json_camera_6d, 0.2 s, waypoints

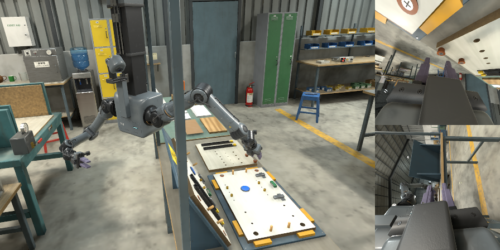R -620 243 1540, 80 20 -56, -9 97 22, 24. L 420 187 1516, 42 56 72, -76 -22 62, 38. Base. Camera 821, -4 -93 -37
{"right": {"position": [-0.620, 0.243, 1.540], "rotation": [-0.591, 0.127, -0.797, -0.087, 0.972, 0.220], "gripper": 0.024}, "left": {"position": [0.420, 0.187, 1.516], "rotation": [-0.503, 0.800, -0.327, -0.755, -0.223, 0.617], "gripper": 0.038}, "base": [0.000, 0.000, 0.000]}

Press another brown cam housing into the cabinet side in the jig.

{"right": {"position": [-0.620, 0.244, 1.540], "rotation": [-0.591, 0.127, -0.797, -0.087, 0.972, 0.219], "gripper": 0.024}, "left": {"position": [0.420, 0.183, 1.528], "rotation": [-0.474, 0.816, -0.331, -0.777, -0.212, 0.592], "gripper": 0.038}, "base": [0.000, 0.000, 0.000]}
